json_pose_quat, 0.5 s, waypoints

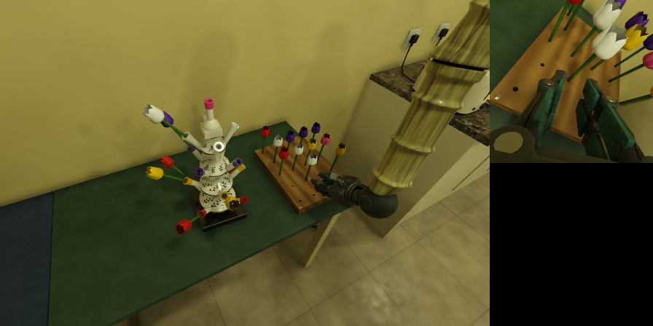R 696 -249 78, 77 -19 -61, -2 -96 28, 26. Base. Camera 438 276 706, 55 -41 -72, -58 -82 3
{"arm": {"position": [0.696, -0.249, 0.078], "rotation": [0.131, 0.895, 0.052, 0.424], "gripper": 0.026}, "base": [0.000, 0.000, 0.000]}

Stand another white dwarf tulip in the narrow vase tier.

{"arm": {"position": [0.712, -0.273, 0.084], "rotation": [-0.028, 0.858, 0.077, 0.507]}}
